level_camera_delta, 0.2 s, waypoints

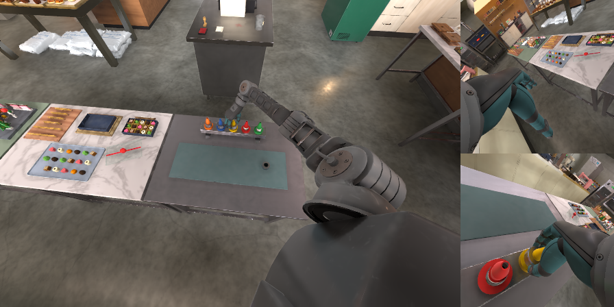R 18 734 591, 1 100 0, -82 1 -57, 40, tips 15 17 124, 24 72 126, 6 73 125, -10 41 66. L -487 382 -119, 0 100 0, 86 0 -50, 96, tips 15 12 123, 21 -106 124, 4 -106 125, -13 -107 122. Base. Head -60 62. Camera 819, 0 88 47, 100 0 0

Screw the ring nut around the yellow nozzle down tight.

R500501500500520500484t502523495i499491498m500490497r500500498 L500500500 B500500500 E500500
